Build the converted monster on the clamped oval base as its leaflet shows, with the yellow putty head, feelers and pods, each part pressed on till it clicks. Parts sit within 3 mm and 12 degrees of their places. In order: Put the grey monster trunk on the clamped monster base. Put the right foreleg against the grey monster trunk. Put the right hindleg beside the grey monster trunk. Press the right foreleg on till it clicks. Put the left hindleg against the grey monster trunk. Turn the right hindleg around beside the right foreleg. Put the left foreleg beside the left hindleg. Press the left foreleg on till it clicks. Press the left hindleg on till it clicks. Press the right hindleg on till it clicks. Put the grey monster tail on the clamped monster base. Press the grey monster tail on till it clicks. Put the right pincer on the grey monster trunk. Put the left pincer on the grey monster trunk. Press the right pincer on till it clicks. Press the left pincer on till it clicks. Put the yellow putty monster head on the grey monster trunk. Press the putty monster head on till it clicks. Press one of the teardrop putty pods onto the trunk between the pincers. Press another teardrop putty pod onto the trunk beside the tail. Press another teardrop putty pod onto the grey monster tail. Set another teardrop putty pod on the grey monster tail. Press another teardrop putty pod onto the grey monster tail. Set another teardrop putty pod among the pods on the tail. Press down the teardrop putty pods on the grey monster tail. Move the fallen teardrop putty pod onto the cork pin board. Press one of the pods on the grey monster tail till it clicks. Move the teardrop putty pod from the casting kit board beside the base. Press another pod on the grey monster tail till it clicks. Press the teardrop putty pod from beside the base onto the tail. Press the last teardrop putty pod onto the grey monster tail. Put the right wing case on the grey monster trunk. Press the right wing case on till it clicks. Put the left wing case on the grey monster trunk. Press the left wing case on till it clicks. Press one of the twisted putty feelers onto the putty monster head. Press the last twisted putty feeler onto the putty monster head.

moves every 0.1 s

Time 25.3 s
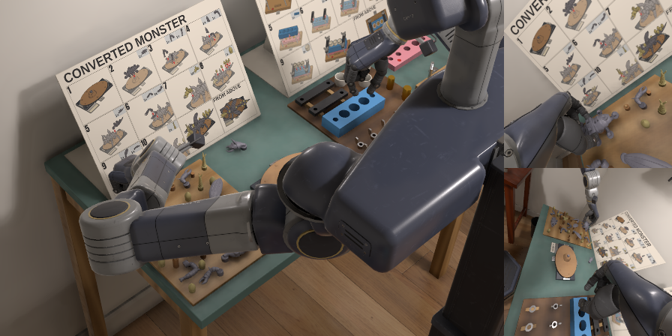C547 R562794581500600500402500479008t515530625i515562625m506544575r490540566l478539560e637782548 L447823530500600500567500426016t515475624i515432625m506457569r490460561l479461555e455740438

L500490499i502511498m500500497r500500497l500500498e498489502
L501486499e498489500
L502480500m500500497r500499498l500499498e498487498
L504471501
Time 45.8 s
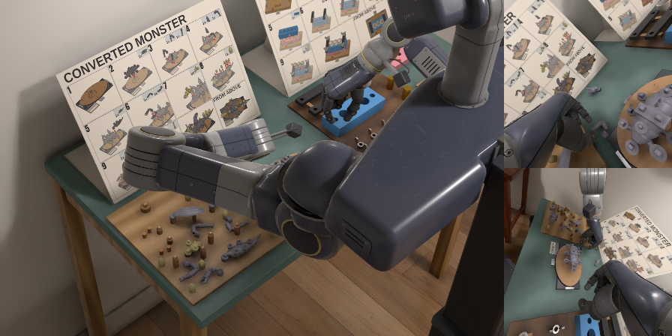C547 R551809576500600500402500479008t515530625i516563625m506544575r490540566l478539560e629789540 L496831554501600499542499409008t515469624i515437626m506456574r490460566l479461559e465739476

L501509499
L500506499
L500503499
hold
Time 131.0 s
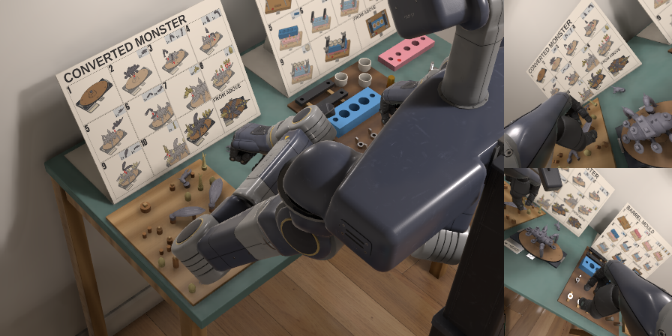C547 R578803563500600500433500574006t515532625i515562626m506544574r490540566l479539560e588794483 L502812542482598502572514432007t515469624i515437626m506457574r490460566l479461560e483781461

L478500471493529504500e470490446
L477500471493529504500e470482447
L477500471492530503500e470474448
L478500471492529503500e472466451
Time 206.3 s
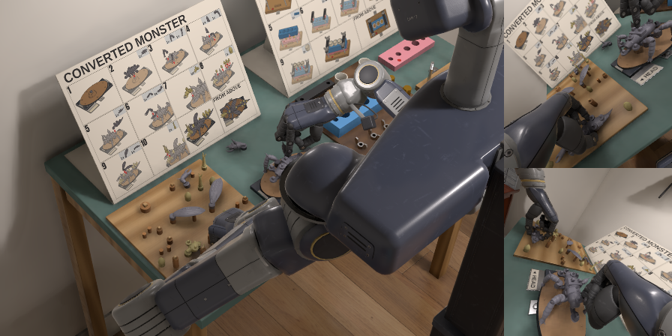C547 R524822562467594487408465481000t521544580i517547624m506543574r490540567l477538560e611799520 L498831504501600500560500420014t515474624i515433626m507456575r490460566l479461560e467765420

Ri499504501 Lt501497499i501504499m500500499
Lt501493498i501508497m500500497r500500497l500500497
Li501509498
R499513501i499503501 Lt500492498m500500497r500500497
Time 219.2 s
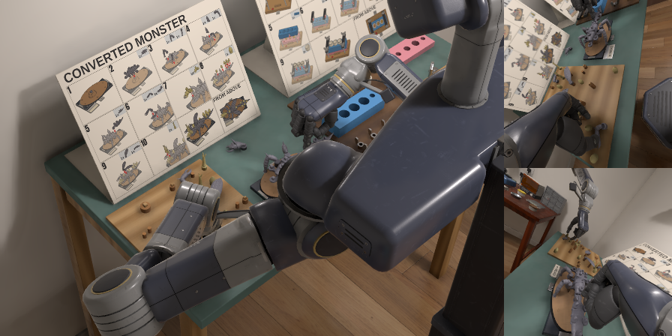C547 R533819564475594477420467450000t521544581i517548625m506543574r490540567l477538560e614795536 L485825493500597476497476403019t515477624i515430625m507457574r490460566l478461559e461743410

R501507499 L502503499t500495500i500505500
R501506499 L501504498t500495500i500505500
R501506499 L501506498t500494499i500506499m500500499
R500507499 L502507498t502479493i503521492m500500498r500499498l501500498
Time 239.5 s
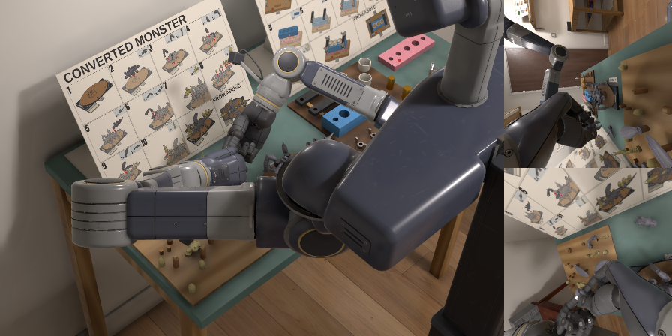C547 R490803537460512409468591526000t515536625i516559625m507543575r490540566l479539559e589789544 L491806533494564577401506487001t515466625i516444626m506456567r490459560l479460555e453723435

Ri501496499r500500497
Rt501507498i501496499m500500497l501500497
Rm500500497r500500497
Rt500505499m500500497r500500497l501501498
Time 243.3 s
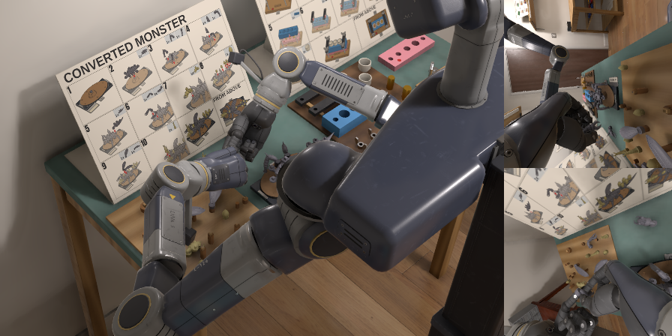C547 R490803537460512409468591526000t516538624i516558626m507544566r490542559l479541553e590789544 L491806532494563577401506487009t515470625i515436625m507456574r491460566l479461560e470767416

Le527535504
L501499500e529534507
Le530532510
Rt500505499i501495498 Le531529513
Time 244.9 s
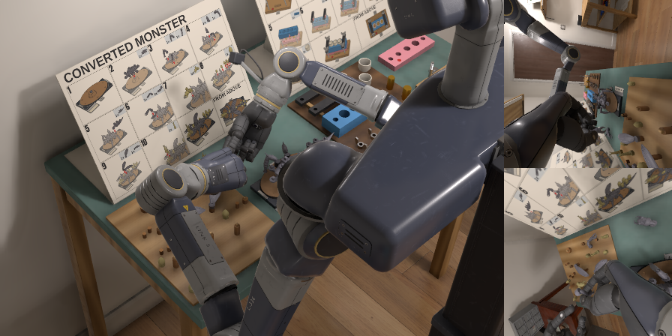C547 R490803537460511409467591526000t516538624i516558625m507544566r490542559l479541553e590789544 L490799521494574567405516474009t515470625i515436625m507456574r491460566l479461560e501794423

R503490501505499505500 L493503495482482484500
R505490502510498509500 L493503494482480486500
R506494503514497513500 L494503494482478487500
R507497503518495517500 L494504495482477489500
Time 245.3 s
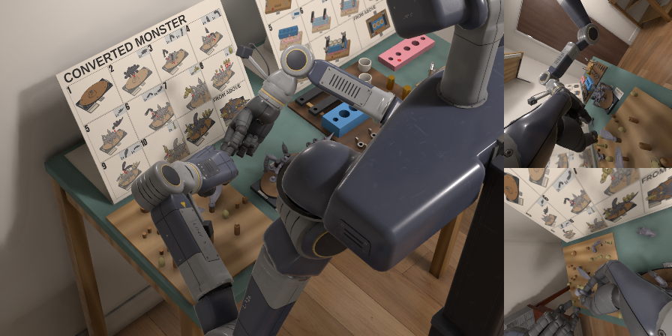C547 R491800539461519410455581537000t516538624i516558625m507544566r490542559l479541553e593791542 L487802518496590543422524442009t515470625i515436625m507456574r491460566l479461560e499793423

R508498504521493520500 L494504495482477490500
R508498504522491521500 L494504495482478492500
R508498505521490520500 L493504495482478494500
R508498505521489520500 L494504496484480495500
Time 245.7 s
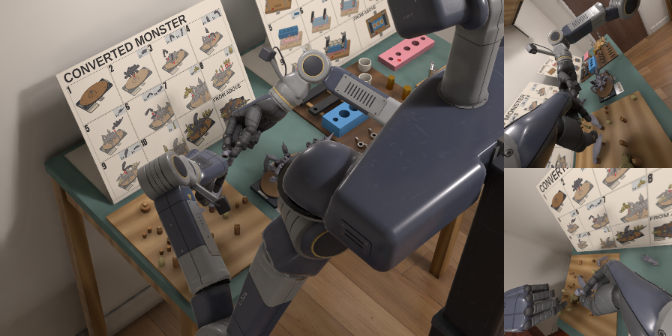C547 R494800540464534413432554550000t516538624i516558625m507544566r490542559l479541553e598794537 L484804515498598520446515417009t515470625i515436625m507456574r491460566l479461560e496791424

R508498504521488520500 L496503496487483497500
R508498504521487519500 L498502497490487499500
R508497504520486519500 L499501498494492500500
R508498504520484518500e504499504 L499500499497496500500
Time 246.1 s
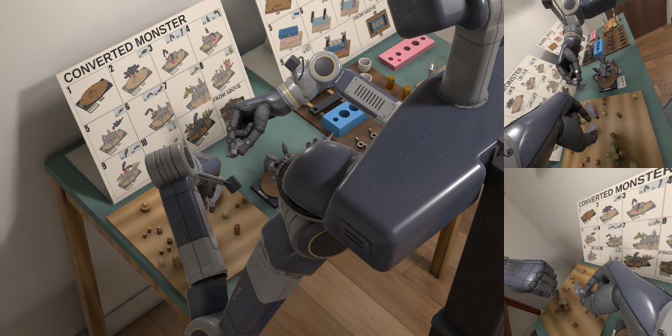C547 R497800543467551421411510544000t516538624i516558625m507544566r490542559l479541553e601796533 L482805513500600501468500405009t515470625i515436625m507456574r491460566l479461560e493790425

R508499504520483517500e503497508
R508498504519482517500
R508498503519480516500
R508498504519480515500
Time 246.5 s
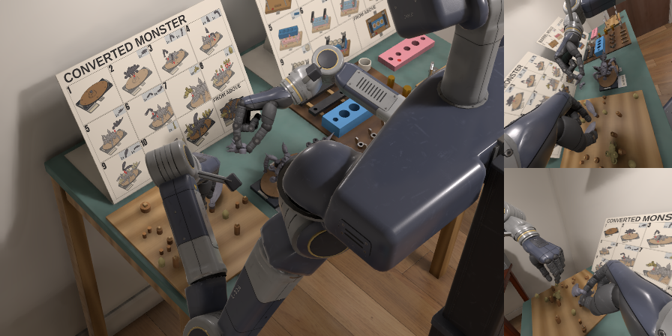C547 R501800545473566430404477516000t516538624i516558625m507544566r490542559l479541553e601794537 L482805513500600500469499405009t515470625i515436625m507456574r491460566l479461560e492790425

R508498504518479515500
R508498503517478514500
R507498504517477513500
R507499504517476512500
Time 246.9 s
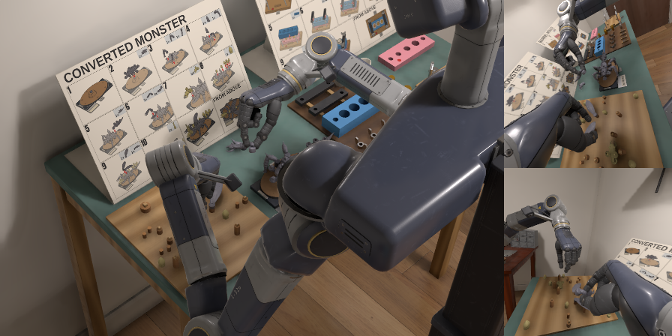C547 R504800548479578441412458477000t516538624i516558625m507544566r490542559l479541553e598790545 L482805513500600500469500405009t515470625i515436625m507456574r491460566l479461560e492790425

R508499503516475511500
R508499503516475510500
R507498503515474509500
R507498503515474508500
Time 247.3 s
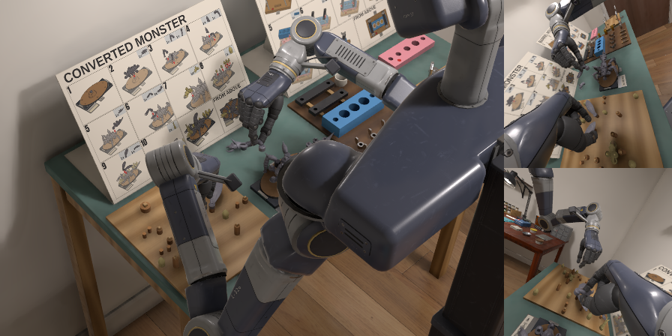C547 R507800550486588454436457437000t516538624i516558625m507544566r490542559l479541553e592783554 L482805513500600500469500405009t515470625i515436625m507456574r491460566l479461560e492790425

R507499503514473507500
R508499504513472505500e482475520
R508499504513472504500
R507509503511476503500
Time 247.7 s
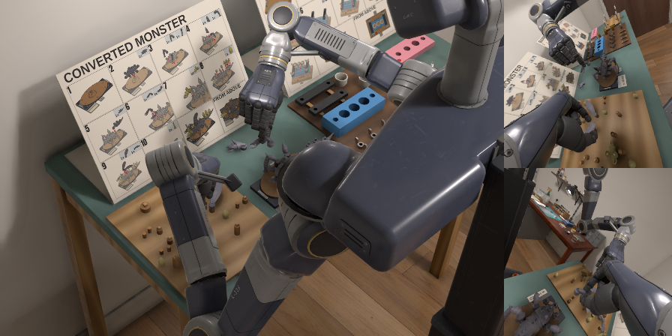C547 R510800552493594467467466412000t516538624i516558625m507544566r490542559l479541553e584773562 L482805513500600500469500405009t515470625i515436625m507456574r491460566l479461560e492790425

R505523502509480502500
R503531501505488501500
R502533500502495501500
R502527499
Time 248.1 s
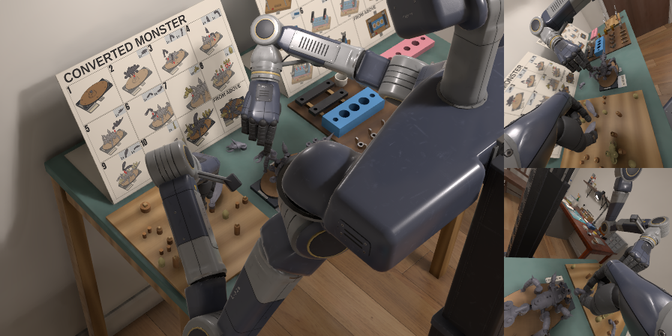C547 R512812554497597476492475403000t516538624i516558625m507544566r490542559l479541553e580772561 L482805513500600500469500405009t515470625i515436625m507456574r491460566l479461560e492790425

R501518499
R501509499
R501503499
hold
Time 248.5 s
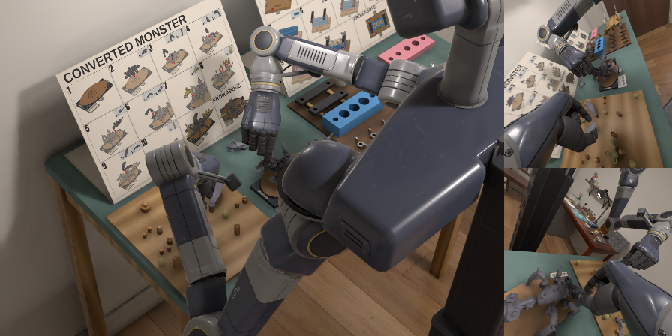C547 R512818553497597476492476403000t516538624i516558625m507544566r490542559l479541553e580773560 L482805513500600500469500405009t515470625i515436625m507456574r491460566l479461560e492790425

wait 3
L502500499
L502500498
hold
hold
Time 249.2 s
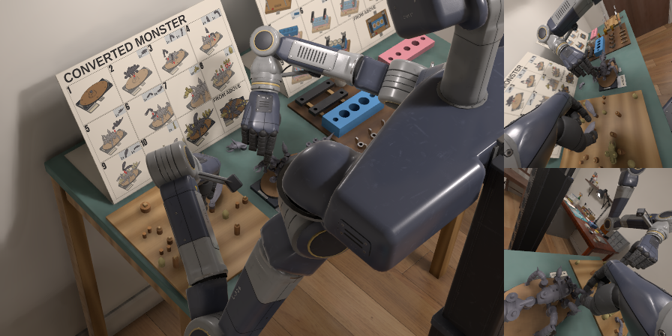C547 R512817553497597476492476403000t516538624i516558625m507544566r490542559l479541553e580773560 L482805513500600500469500405009t515470625i515436625m507456574r491460566l479461560e493790425

R499499501500500499500
R497499502501499499500
hold
R500500499
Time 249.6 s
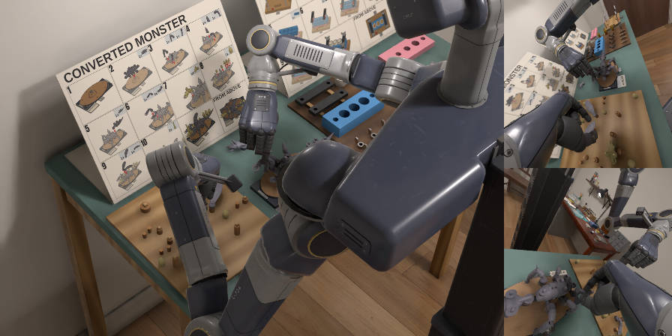C547 R511817554498597477492477403000t516538624i516558625m507544566r490542559l479541553e578772561 L482806513500600500469500405009t515470625i515436625m507456574r491460566l479461560e493790425

R501501499
R501502499
R501503500
R501503500
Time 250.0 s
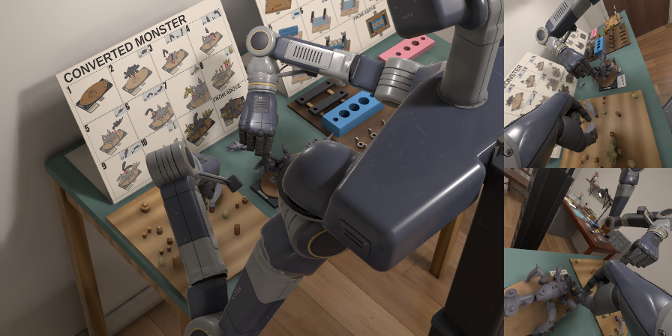C547 R511818554498597477492477403000t516538624i516558625m507544566r490542559l479541553e578772560 L482805513500600500469500405009t515470625i515436625m507456574r491460566l479461560e493790425

R502503499
Rt499505499
R502501499
hold
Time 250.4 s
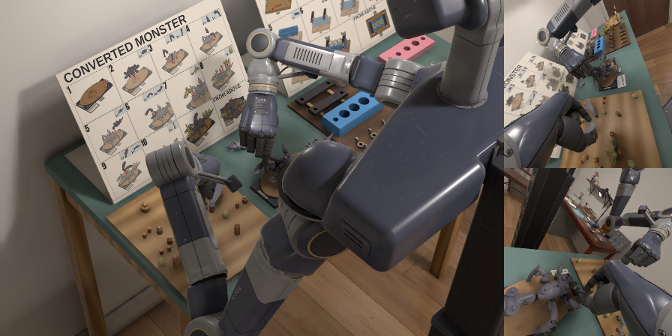C547 R511819554498597477492477403000t516538625i516558625m507544566r490542559l479541553e578772560 L482805513500600500469500405009t515470625i515436625m507456574r491460566l479461560e493790425

hold
hold
Rt500502499i500498499
Rt500500499i500499500
Rt500498500i500501500
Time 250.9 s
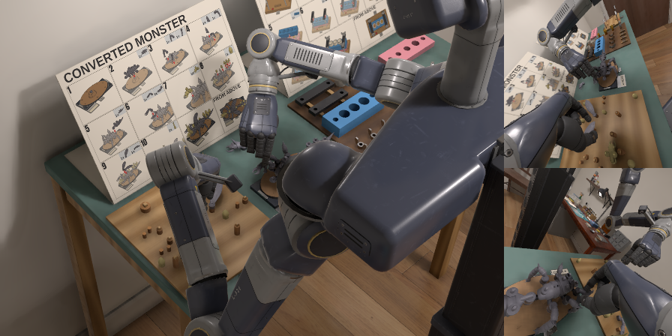C547 R511819554498597477492477403000t515537624i516559625m507544566r490542559l479541553e578772560 L482805513500600500469500405009t515470625i515436625m507456574r491460566l479461560e493790425

Rt500497500i500503500
Rt500497500i500504500
hold
Rt500496500i500501500m500500502r500499503l500500502
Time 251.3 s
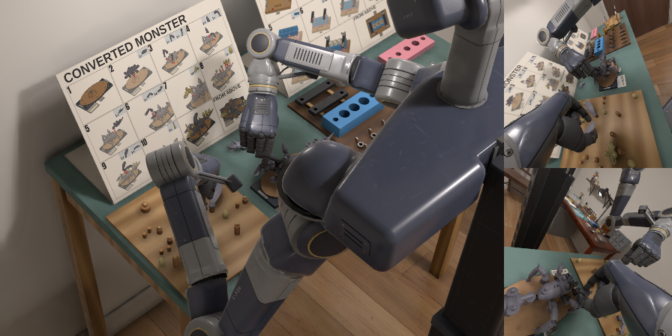C547 R511819554498597477492477403004t515534624i516562625m507544566r490542559l479541553e578772560 L482805513500600500469500405009t515470625i515436625m507456574r491460566l479461560e493790425

Rt500497500r500498503l500500503
Rt500498500r500498504l500498505
Ri499500500m500500502r500499503
R501498500
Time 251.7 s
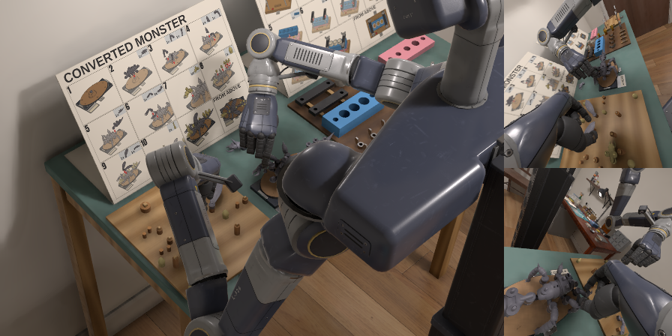C547 R511819554498597477492477403006t515532624i516562625m507543569r491539563l478539558e578772560 L482805513500600500469500405009t515470625i515436625m507456574r491460566l479461560e493790425

R501496500m500500502
R501490500m500500502r500501501
R501484499
R501477499m499500502r500500502l500500501
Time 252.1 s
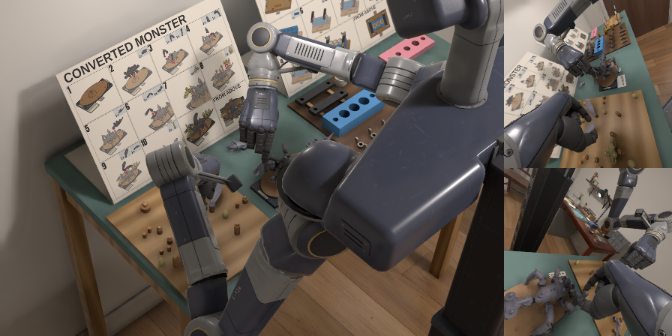C547 R511814554498597477492477403006t515531624i515562625m507543571r491540564l478539559e579772561 L482805513500600500469500405009t515470625i515436625m507456574r491460566l479461560e493790425

R501472499m499500502e500492507
R501474499m500500502
R502481500m500500502
R501488500r499501500
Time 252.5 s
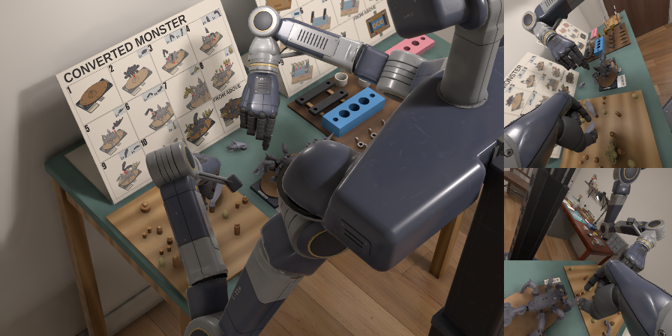C547 R511805554498597477492477403006t515531624i515562625m506543573r491540566l478539560e579769563 L482805513500600500469500405009t515470625i515436625m507456574r491460566l479461560e493790425

hold
R501498499
hold
Rl501500500
hold
L501499501
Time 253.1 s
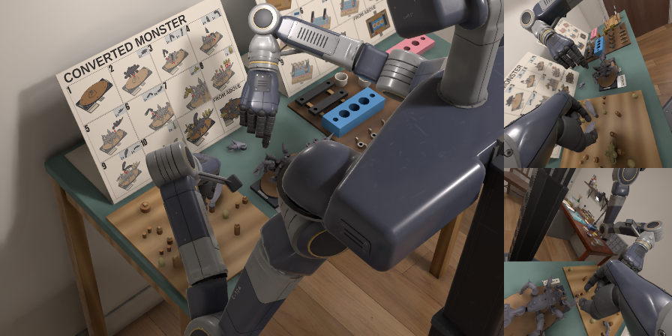C547 R511804554498597477492477403006t515531624i515562625m506543573r490540566l479539560e579769563 L482805513500600500469500405009t515470625i515436625m507456574r491460566l479461560e493790425

L501499503502501501500
L501499505504502501500
L502499507505503501500
L502498510507503502500e499499498
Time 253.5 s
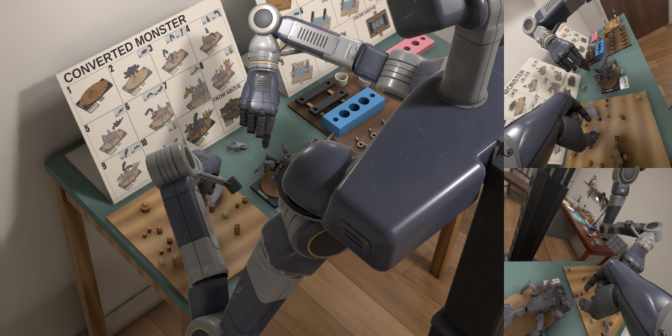C547 R511804554498597477492477403006t515531624i515562625m506543573r490540566l479539560e579769563 L482805516498600506466505406009t515470625i515436625m507456574r491460566l479461560e493790426

L502498512509504503500e499499497
L500497513510504504500e501500498
L500496516511504504500e502501499
L501495518513504505500e502501498
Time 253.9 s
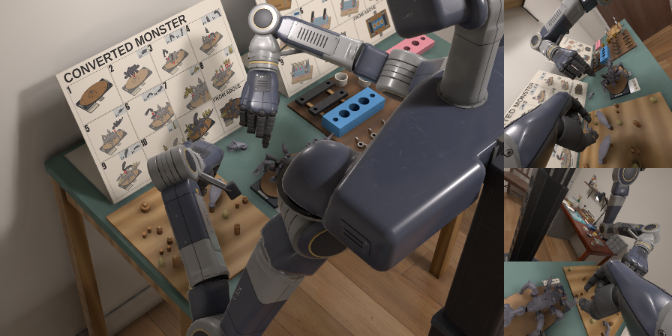C547 R511804554498597477492477403006t515531624i515562625m506543573r490540566l479539560e579769563 L482804524493597521460517410009t515470625i515436625m507456574r491460566l479461560e493790424

L500495519514504506500e503501497
L499493519516503507500e503501497
L497491520517503508500e504501497
L496489521517502508500e504501498
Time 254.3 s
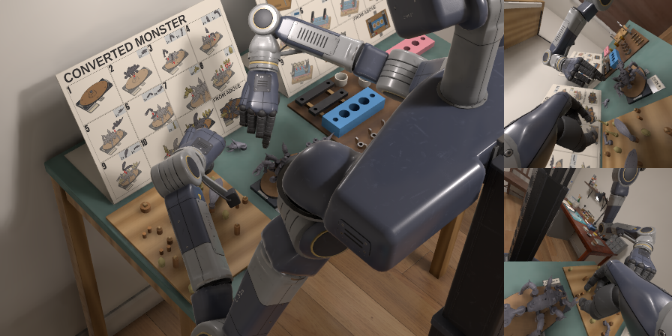C547 R511804554498597477492477403006t515531624i515562625m506543573r490540566l479539560e579769563 L480800533484589544452532418009t515470625i515436625m507456574r491460566l479461560e495791423

L494488520518500509500e504501497
L492487519519498511500e504502496
L489486518519497512500e504502497
L486485516518495513500e505501498
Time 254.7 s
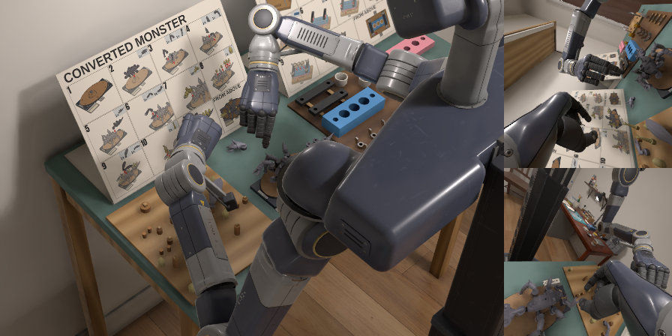C547 R511804554498597477492477403006t515531624i515562625m506543573r490540566l479539560e579769563 L475794543469570565448545427009t515470625i515436625m507456574r491460566l479461560e497791422

L484484514518492513500e505501498
L481483510518490513500e505502497
L478483506517488513500e505502497
L476483502515485513500e504501498
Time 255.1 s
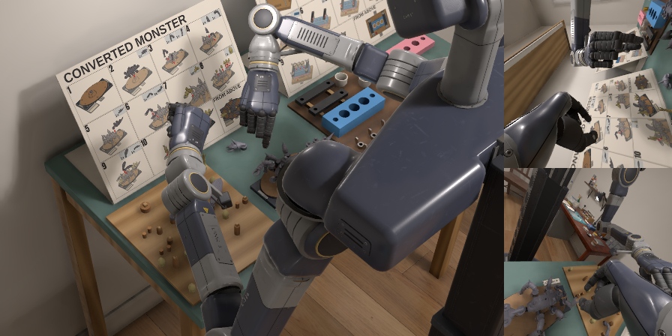C547 R511804554498597477492477403006t515531624i515562625m506543573r490540566l479539560e579769563 L465786547447544572450553431009t515470625i515436625m507456574r491460566l479461560e499792420

L475485499514482511500
L474487495513480507500e502501500
L472492491510478503500e501501502
L475498489508478497500e498500504
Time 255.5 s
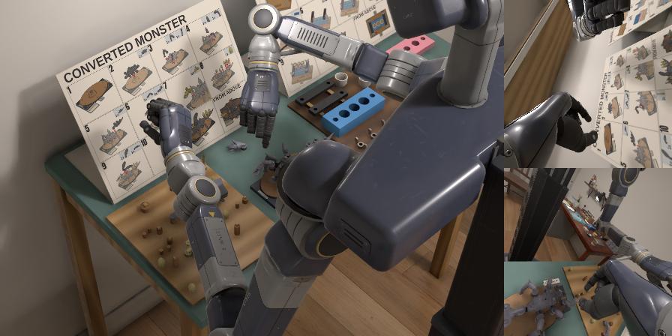C547 R511804554498597477492477403006t515531624i515562625m506543573r490540566l479539560e579769563 L452781544423528558468561428009t515470624i515436625m507456574r491460566l479461560e500793420

L479508489504480490500e496499505
L485516492501484485500e495500507
L492522494499487482500e494499508
L498527496497489480500e493499508
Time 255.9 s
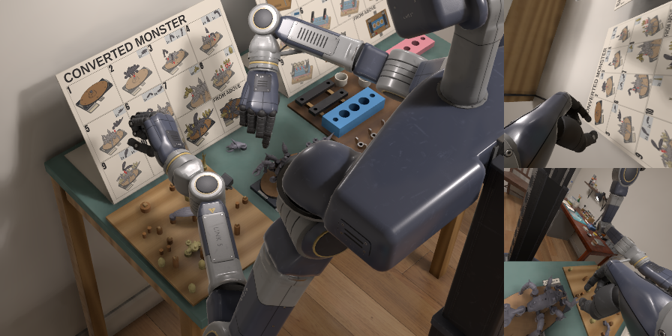C547 R511804554498597477492477403006t515531624i515562625m506543573r490540566l479539560e579769563 L446790540421546540500566425009t515470624i515436625m507456574r491460566l479461560e498792422

L505531499495492479500e491498509
L511534501494495478500
L516533503493497477500
L520531504493499477500
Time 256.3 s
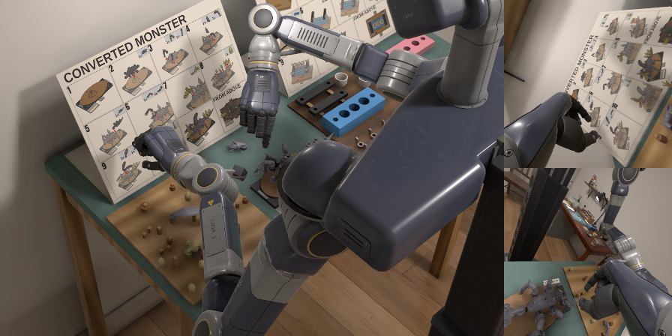C547 R511804554498597477492477403006t515531624i515562625m506543573r490540566l479539560e579769563 L451806541438573529526554420009t515470624i515436625m507456574r491460566l479461560e495791426

L524527506494502477500e489495511
L526523507494503477500e488495511
L525517507494504478500e486493512
L522512506495504480500e484492510
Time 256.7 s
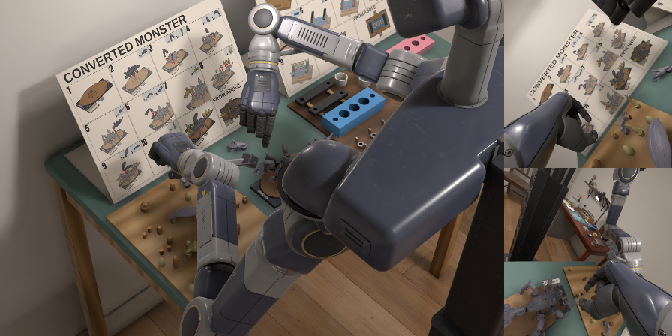C547 R511804554498597477492477403006t515531624i515562625m506543573r490540566l479539560e579769563 L463816544467591524537536414009t515470624i515436625m507456574r491460566l479461560e490789430

L517506502495504482500e484491508
L510501498494504484500e485490505
L502498493494505487500e485489502
L495496486493506490500e485489498
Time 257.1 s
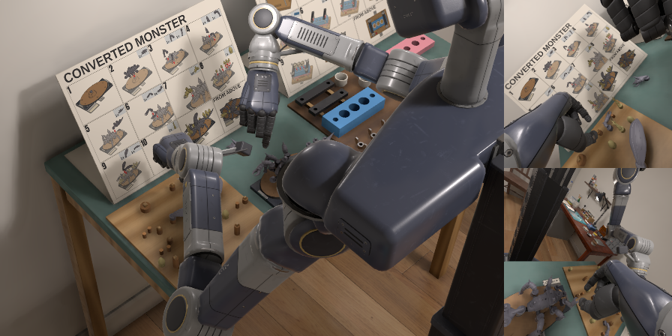C547 R511804554498597477492477403006t515531624i515562625m506543573r490540566l479539560e579769563 L466817542489598517537520409009t515470624i515436625m507456574r491460566l479461560e484785432

L488494479492506492500e486489494
L484491474491507494500e487488490
L482490469491509496500e488487487
L481489465492511497500e490488484
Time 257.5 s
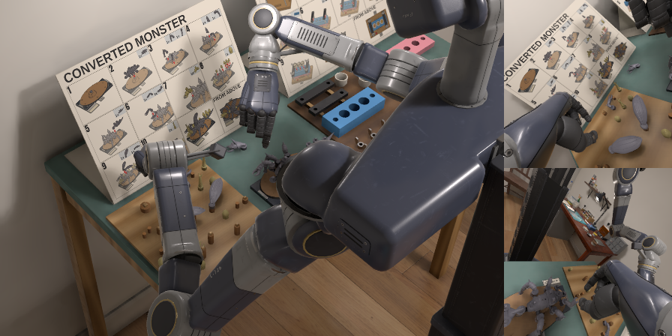C547 R511804554498597477492477403006t515531624i515562625m506543573r490540566l479539560e579769563 L459813530498600505527505404009t515470624i515436625m507456574r491460566l479461560e479781427

L482488463493512498500e492488482
L484487463495512498500
L487486464496512499500
L490486467497512499500
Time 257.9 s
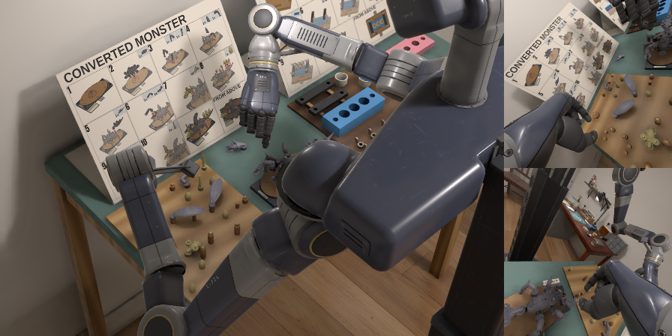C547 R511804554498597477492477403006t515531624i515562625m506543573r490540566l479539560e579769563 L453808514500600498509498400009t515470624i515436625m507456574r491460566l479461560e476776419

L492486470498512499500
L494487472499511499500
L496487474500510500500
L497488477500510500500
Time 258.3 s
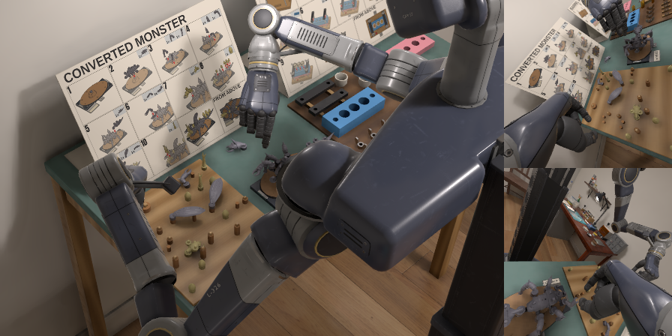C547 R511804554498597477492477403006t515531624i515562625m506543573r490540566l479539560e579769563 L450802502501600497492497400009t515470624i515436625m507456574r491460566l479461560e477773412

L498489480501509500500
L499490483501507500500e499493490
L500491486501506500500e498492491
L501492489501506500500
